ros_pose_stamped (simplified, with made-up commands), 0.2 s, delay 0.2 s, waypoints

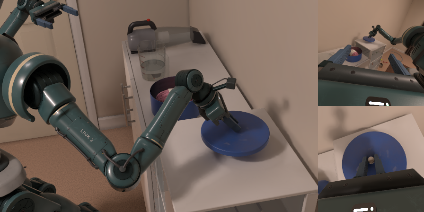R 382 -629 161, 40 -49 -78, -77 -64 1, 20. L 424 88 337, -6 -100 -7, -100 7 -6, 110. Camera -499 -1033 888, 66 50 -56, 58 -81 -6
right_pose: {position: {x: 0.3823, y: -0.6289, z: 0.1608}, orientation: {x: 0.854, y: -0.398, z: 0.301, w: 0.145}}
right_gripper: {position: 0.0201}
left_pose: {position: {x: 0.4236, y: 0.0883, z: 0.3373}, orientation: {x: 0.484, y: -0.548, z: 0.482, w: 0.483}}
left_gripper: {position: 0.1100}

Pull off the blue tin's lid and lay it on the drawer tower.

right_pose: {position: {x: 0.3425, y: -0.6938, z: 0.1408}, orientation: {x: 0.831, y: -0.445, z: 0.293, w: 0.162}}
right_gripper: {position: 0.0005}
left_pose: {position: {x: 0.4235, y: 0.0883, z: 0.3374}, orientation: {x: 0.484, y: -0.548, z: 0.482, w: 0.483}}
